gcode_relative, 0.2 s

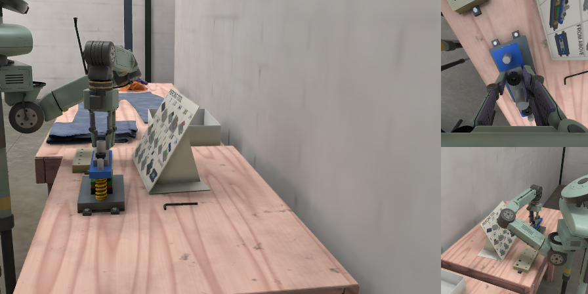R 325 -415 151, 0 0 -100, 72 -69 0, 31. Base. Camera -191 -1710 497, 56 79 -25, 82 -58 4

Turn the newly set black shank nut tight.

G91 G1 X-1.6 Y-1.0 Z0.0 A0.0 B0.0 C22.9 S31.2
